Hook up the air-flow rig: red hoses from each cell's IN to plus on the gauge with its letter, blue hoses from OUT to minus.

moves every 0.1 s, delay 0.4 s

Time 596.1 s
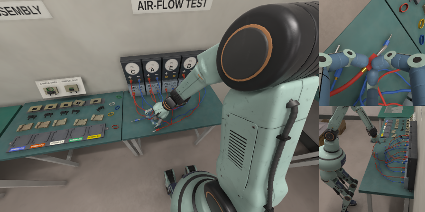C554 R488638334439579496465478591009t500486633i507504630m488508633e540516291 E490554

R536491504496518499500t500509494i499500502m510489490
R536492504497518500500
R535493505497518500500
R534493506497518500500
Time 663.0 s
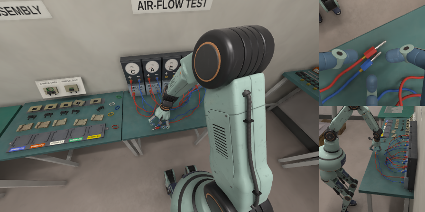C554 R498656332470592474428496569041t500471633i525514633m475514633e534526303 E490554

R507506502504504509500t500503500i498499500m501499500
R504503502502502505500t500501499i498499499m502499499
Rt500504499i497498498m503498498
Rt500500499i499500500m501500500
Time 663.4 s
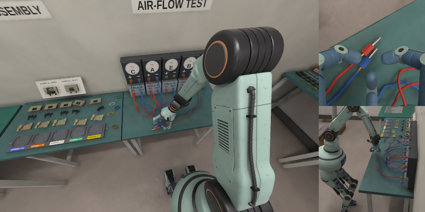C554 R501657334448583479435477573031t500476633i520511632m480511633e541528307 E490554

Rt500502499i497498499m503498499
R499501500t500500502i502501502m498501502
R497505502501496500500t500502501i499499500m501499500
R494509505501491501500i501501502m499501502
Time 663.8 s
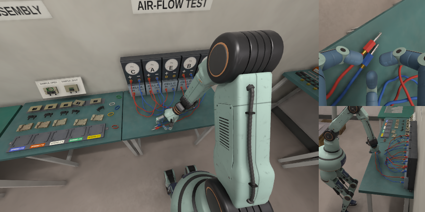C554 R502658335440578484440469574024t500478631i517510631m483510631e543530310 E490554

R493513506501487501500t500502499i498499499m502499499
R494514506501487500500t500501500i501500501m500500501
R496514503501491500500
R498514501500495500500m499501501
R499511501499498500500
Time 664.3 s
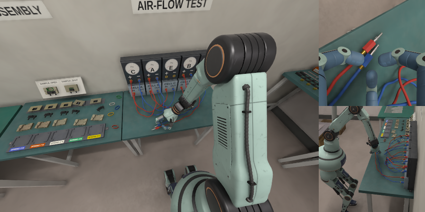C554 R501660336441578481436468570023t500479632i516509632m484509632e542533312 E490554

R500507500
R500504501t500499502
R500503501500500500500t500503502i496498500m504497500
Rm500499500
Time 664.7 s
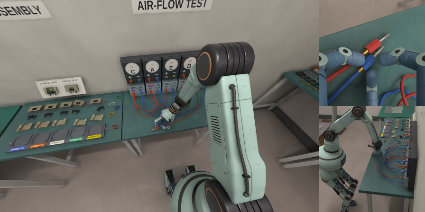C554 R499666337444578473427468560022t500480632i517509632m484509633e540539317 E490554

R499503502500500500500i496498500
Rt500497502i495498500
Ri496498500
Ri496498500
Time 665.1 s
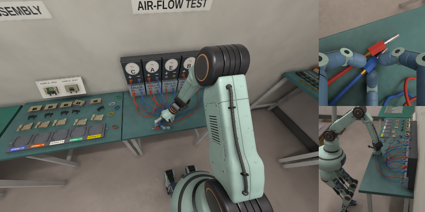C554 R499668337444578472426469560021t500483630i516509633m484510633e540540319 E490554

Ri496497500
Ri496497500
Rt500498502i499500500m501500500
Rt500501501i497498497m504498498
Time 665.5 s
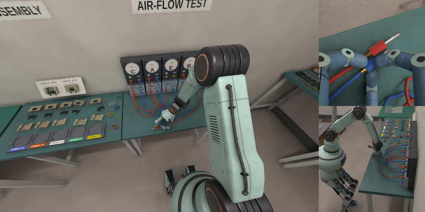C554 R500668337444578472426469560016t500484631i511507633m484509633e540540319 E490554

Rt500502500i495498496m505497497
hold
Rm504498498
hold
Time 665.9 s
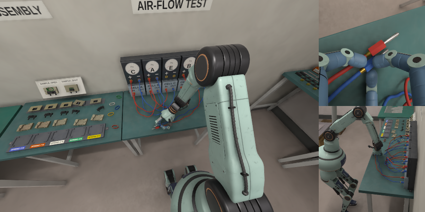C554 R499668337444578472426469560014t500483631i509505633m484509633e540540318 E490554

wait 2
R499503501
hold
R499501501
R499498501
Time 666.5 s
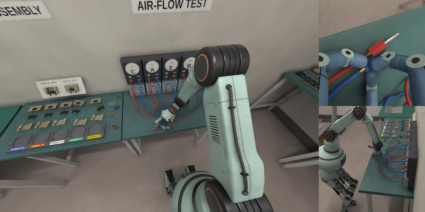C554 R499668337444578472426469560010t500484630i505503630m485508632e540541319 E490554

R499494501
R499489501t500502500i499499500m504497497
R500489500i499499500m504498498
hold
Rt500503499i499499500m504497498
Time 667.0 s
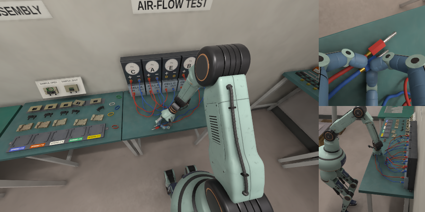C554 R499667337444578472426469560009t500484631i505503629m486508632e540540318 E490554

hold
Rm503497498
R496500504
R489501510m502497498
